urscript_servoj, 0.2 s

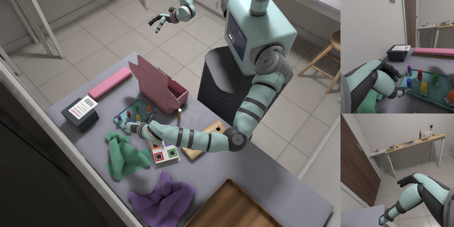R joints -66 131 41 144 43 -98 -117, 413 -333 155, 81 24 -54, 17 -97 -18, 81, tips 13 -10 103, 18 89 104, 3 90 105. L joints 52 52 -35 76 104 -59 30, 620 210 102, -12 -55 -83, -98 22 0, 25, tips 12 -21 104, 18 -58 106, 3 -58 105. Torso joints 219. Base. Camera 607 702 988, -15 -49 -86, -97 25 3
servoj([-1.1512, 2.2906, 0.7089, 2.5173, 0.7510, -1.7146, -2.0440]) # right
rq_move(0) # right
set_thumb([0.013, -0.010, 0.103]) # right
set_index([0.018, 0.089, 0.104]) # right
set_middle([0.003, 0.090, 0.105]) # right
servoj([0.9067, 0.9034, -0.6119, 1.3315, 1.8238, -1.0275, 0.5300]) # left
rq_move(176) # left
set_thumb([0.012, -0.021, 0.104]) # left
set_index([0.018, -0.058, 0.106]) # left
set_middle([0.003, -0.058, 0.105]) # left
set_torso([0.219])
set_base([0.000, 0.000, 0.0000])

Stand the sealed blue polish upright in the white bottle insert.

servoj([-1.1514, 2.2898, 0.7087, 2.5189, 0.7500, -1.7161, -2.0431]) # right
servoj([0.9453, 0.8240, -0.6249, 1.2205, 1.8106, -1.0213, 0.4656]) # left
set_base([0.000, 0.000, -0.0007])
